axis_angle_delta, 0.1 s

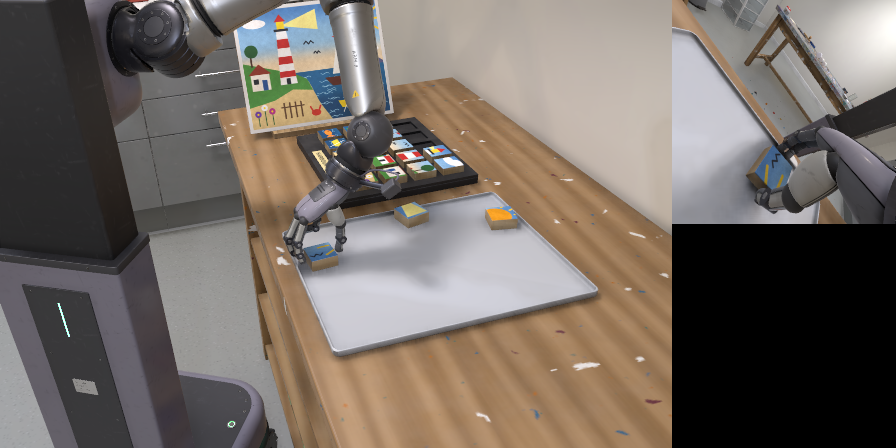R -55 -432 26, 0 0 -100, -57 82 0, 51, tips 13 8 104, 20 71 105, 5 71 106, -8 34 55. Base. Camera -925 -725 610, 83 25 -51, 26 -96 -5

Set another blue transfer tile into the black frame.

position: 0.0 0.0 -0.1; gripper: 5.1; thumb: 0.0 0.0 0.0; index: 0.0 0.0 0.0; middle: 0.0 0.0 0.0; ring: 0.0 0.0 0.0
base: 0.0 0.0 0.0
